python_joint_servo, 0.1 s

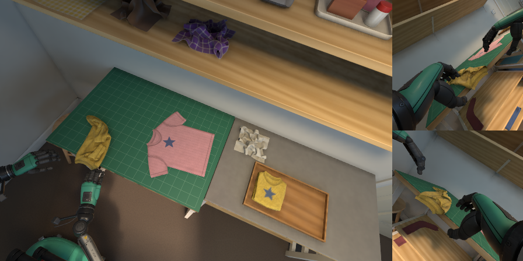R joints 96 73 -79 135 13 -39 75, 589 -116 50, 61 28 -74, 68 30 67, 65, tips 15 7 124, 21 88 126, 4 87 125, -12 88 122, -27 88 110. L joints 82 71 -61 134 30 -33 56, 576 96 59, 54 -36 -76, -64 41 -65, 59, tips 15 -12 125, 21 -85 126, 4 -87 125, -12 -88 121, -28 -90 109. Torso joints 80. Base. Camera 515 -544 1007, 48 9 -87, 38 -92 12
right.servo_j([1.678, 1.271, -1.377, 2.360, 0.220, -0.680, 1.315])
right.gripper.move(0.065)
right.move_thumb(0.015, 0.007, 0.124)
right.move_index(0.021, 0.088, 0.126)
right.move_middle(0.004, 0.087, 0.125)
right.move_ring(-0.012, 0.088, 0.122)
right.move_little(-0.027, 0.088, 0.110)
left.servo_j([1.429, 1.244, -1.062, 2.340, 0.520, -0.573, 0.982])
left.gripper.move(0.059)
left.move_thumb(0.015, -0.012, 0.125)
left.move_index(0.021, -0.085, 0.126)
left.move_middle(0.004, -0.087, 0.125)
left.move_ring(-0.012, -0.088, 0.121)
left.move_little(-0.028, -0.090, 0.109)
torso.move(0.080)
base.move(0.000, 0.000, 0.000)

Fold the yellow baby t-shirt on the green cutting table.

right.servo_j([1.539, 1.211, -1.354, 2.334, -0.105, -0.685, 1.503])
right.move_thumb(0.015, 0.006, 0.125)
right.move_index(0.021, 0.086, 0.126)
right.move_middle(0.004, 0.086, 0.125)
right.move_little(-0.027, 0.091, 0.109)
left.servo_j([1.260, 1.186, -1.003, 2.335, 0.173, -0.566, 1.179])
left.gripper.move(0.066)
left.move_thumb(0.015, -0.006, 0.125)
left.move_index(0.021, -0.088, 0.126)
left.move_middle(0.004, -0.086, 0.125)
left.move_little(-0.028, -0.091, 0.109)
